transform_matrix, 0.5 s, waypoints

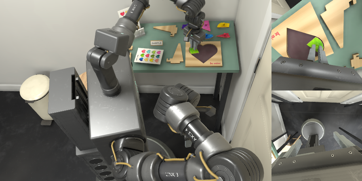R 276 -155 258, 0 0 -100, 0 -100 0, 110. L 473 416 37, 0 0 -100, -55 83 0, 11. Base. Camera 173 -572 1152, -4 57 -82, 98 -14 -15
right matrix: 1.000 0.000 0.000 0.276 0.000 -1.000 0.002 -0.155 0.000 -0.002 -1.000 0.258; gripper: 0.110
left matrix: -0.834 -0.552 -0.001 0.473 -0.552 0.834 -0.003 0.416 0.003 -0.001 -1.000 0.037; gripper: 0.011
base: 0.000 0.000 0.000

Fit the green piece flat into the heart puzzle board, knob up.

left matrix: -0.834 -0.552 -0.001 0.470 -0.552 0.834 -0.003 0.417 0.003 -0.002 -1.000 0.029; gripper: 0.000
